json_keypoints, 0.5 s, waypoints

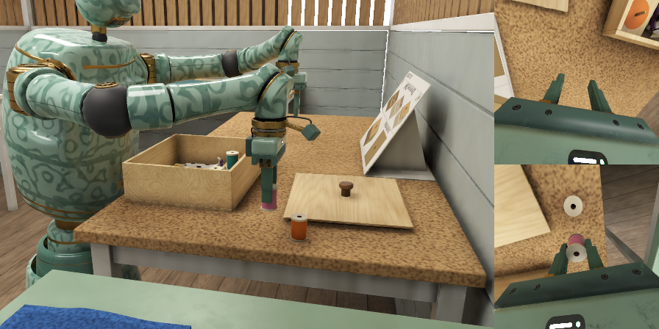R 632 -246 888, 1 -1 -100, 1 -100 1, 31. L 582 249 962, 0 0 -100, -100 0 0, 46. Base. Camera 798 -1072 1202, -24 93 -29, 97 25 0
{"right": {"points": [631.2, -244.9, 1008.4, 631.8, -220.3, 888.2, 632.2, -271.5, 888.7]}, "left": {"points": [581.6, 248.9, 1081.5, 548.9, 249.4, 961.5, 614.5, 249.5, 961.5]}, "base": [0.0, 0.0, 0.000]}

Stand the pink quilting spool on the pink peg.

{"right": {"points": [617.3, -226.9, 1069.3, 617.6, -204.3, 949.1, 617.9, -251.6, 949.5]}, "left": {"points": [581.5, 248.9, 1081.5, 548.8, 249.3, 961.5, 614.4, 249.4, 961.6]}, "base": [0.2, 0.0, 0.000]}
